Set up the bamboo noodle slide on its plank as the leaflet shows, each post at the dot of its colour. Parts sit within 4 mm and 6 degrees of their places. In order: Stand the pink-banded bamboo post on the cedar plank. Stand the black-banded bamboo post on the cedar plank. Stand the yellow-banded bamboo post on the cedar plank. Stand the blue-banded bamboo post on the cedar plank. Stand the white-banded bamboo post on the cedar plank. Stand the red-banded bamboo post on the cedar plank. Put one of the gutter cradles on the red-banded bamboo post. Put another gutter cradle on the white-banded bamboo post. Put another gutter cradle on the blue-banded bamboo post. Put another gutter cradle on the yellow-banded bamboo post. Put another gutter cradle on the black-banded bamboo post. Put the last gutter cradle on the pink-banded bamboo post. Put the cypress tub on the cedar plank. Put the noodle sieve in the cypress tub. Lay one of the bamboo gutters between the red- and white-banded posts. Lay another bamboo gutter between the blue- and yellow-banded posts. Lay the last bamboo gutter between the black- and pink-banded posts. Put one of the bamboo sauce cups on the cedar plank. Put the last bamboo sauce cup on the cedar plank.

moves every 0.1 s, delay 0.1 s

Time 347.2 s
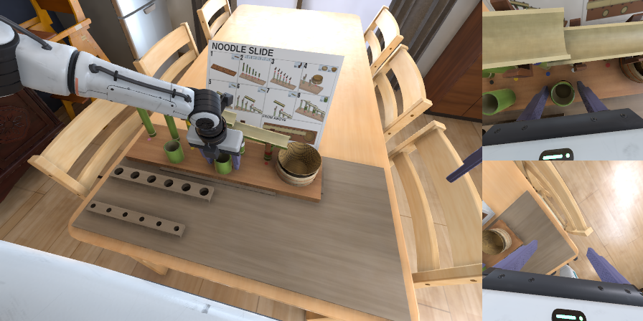C551 R601580286500600500550500414128e632519218 L486632349507597525597500474074e418530314 E514552

hold
L500491500
L500481500
L498469498
L493461496e487477493
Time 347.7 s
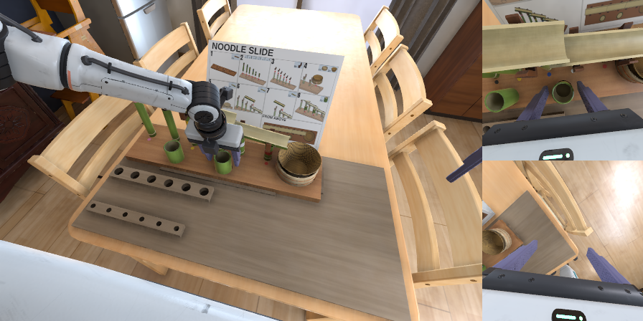C551 R601580286500600500550500414128e632519218 L486624349507597525597500474074e416527313 E514552

L486457492e481474489
L479458488
L472462485
L465468482
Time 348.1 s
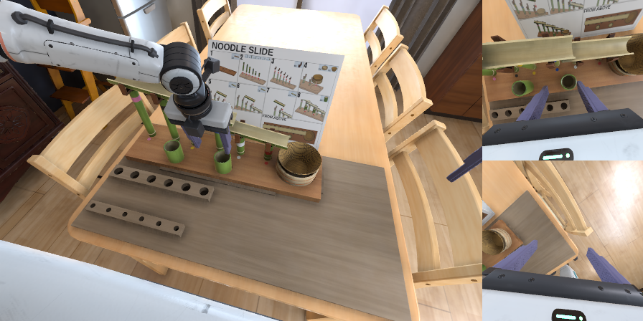C551 R601579286500600500550500414128e632519218 L477605344507597525597500474074e404517307 E514552

L460475481
L456481480
L454488481
L452495482e459512460
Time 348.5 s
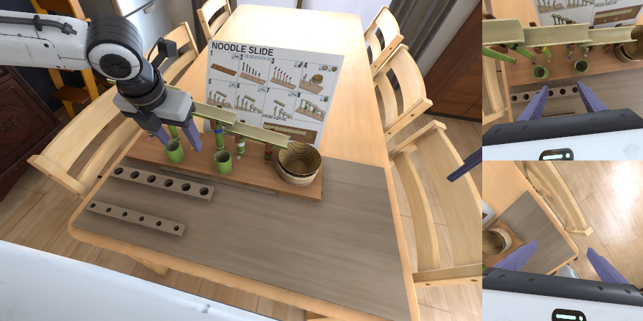C551 R601579286500600500550500414128e632519218 L458596336507596525597499474074e384518292 E514552

L450501483
L450506484
L450511487
L451515489
